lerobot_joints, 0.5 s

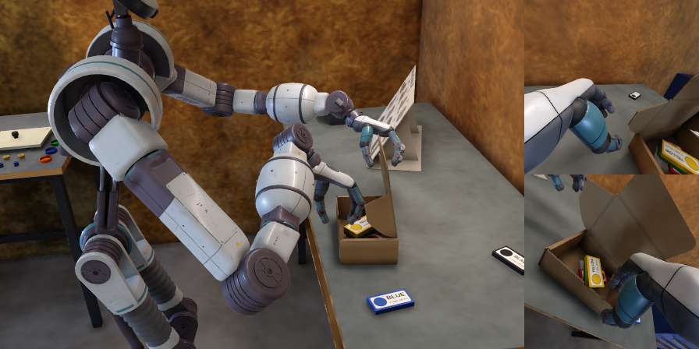R joints 53 29 -62 123 10 -110 60, 563 -61 119, -2 -25 -97, 100 -8 0, 50, tips 22 22 153, 30 93 155, 6 93 154. L joints 49 48 -41 90 93 -40 13, 756 190 151, -5 -72 -69, -98 18 -11, 53, tips 22 -21 153, 29 -95 154, 6 -95 155. Torso joints 540. Base. Camera 317 -1325 946, 3 88 -47, 99 -7 -7
{"right_j1.pos": 53.0, "right_j2.pos": 29.5, "right_j3.pos": -61.9, "right_j4.pos": 122.9, "right_j5.pos": 9.8, "right_j6.pos": -110.4, "right_j7.pos": 60.3, "right_grip.pos": 42, "right_thumb_x.pos": 21.7, "right_thumb_y.pos": 22.4, "right_thumb_z.pos": 153.0, "right_index_x.pos": 29.6, "right_index_y.pos": 93.2, "right_index_z.pos": 154.7, "right_middle_x.pos": 5.5, "right_middle_y.pos": 93.0, "right_middle_z.pos": 154.1, "left_j1.pos": 49.1, "left_j2.pos": 47.9, "left_j3.pos": -40.8, "left_j4.pos": 90.0, "left_j5.pos": 92.6, "left_j6.pos": -39.9, "left_j7.pos": 13.1, "left_grip.pos": 45, "left_thumb_x.pos": 21.6, "left_thumb_y.pos": -21.1, "left_thumb_z.pos": 153.2, "left_index_x.pos": 29.3, "left_index_y.pos": -94.9, "left_index_z.pos": 154.3, "left_middle_x.pos": 5.7, "left_middle_y.pos": -94.9, "left_middle_z.pos": 154.6, "t1.pos": 540.2, "forward.pos": 0.0, "left.pos": 0.0, "turn_left.pos": 0.0}

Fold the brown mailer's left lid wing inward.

{"right_j1.pos": 53.9, "right_j2.pos": 31.0, "right_j3.pos": -64.6, "right_j4.pos": 112.6, "right_j5.pos": 7.4, "right_j6.pos": -98.5, "right_j7.pos": 56.2, "right_grip.pos": 42, "right_thumb_x.pos": 21.6, "right_thumb_y.pos": 22.0, "right_thumb_z.pos": 153.0, "right_index_x.pos": 29.1, "right_index_y.pos": 92.8, "right_index_z.pos": 154.3, "right_middle_x.pos": 5.5, "right_middle_y.pos": 93.1, "right_middle_z.pos": 154.1, "left_j1.pos": 50.0, "left_j2.pos": 39.2, "left_j3.pos": -35.9, "left_j4.pos": 77.2, "left_j5.pos": 103.6, "left_j6.pos": -41.2, "left_j7.pos": 0.0, "left_grip.pos": 44, "left_thumb_x.pos": 21.9, "left_thumb_y.pos": -21.7, "left_thumb_z.pos": 153.1, "left_index_x.pos": 29.7, "left_index_y.pos": -95.0, "left_index_z.pos": 154.9, "left_middle_x.pos": 5.7, "left_middle_y.pos": -94.6, "left_middle_z.pos": 154.6, "t1.pos": 540.3, "forward.pos": -0.1, "left.pos": -0.1, "turn_left.pos": 0.0}
